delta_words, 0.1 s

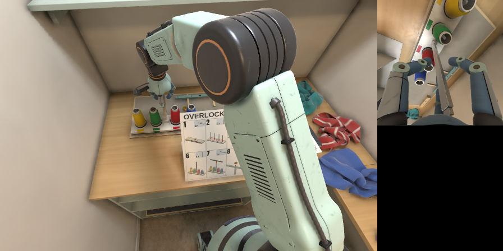R -111 522 514, -2 99 17, -10 -17 98, 40, tips 0 -28 147, 24 14 147, -24 14 146. Base. Camera 707, 0 81 58, 100 0 0

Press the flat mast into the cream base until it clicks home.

R left 1 down 6 tipaway 0 open 1t500500500i500500500m500500500 B500500500
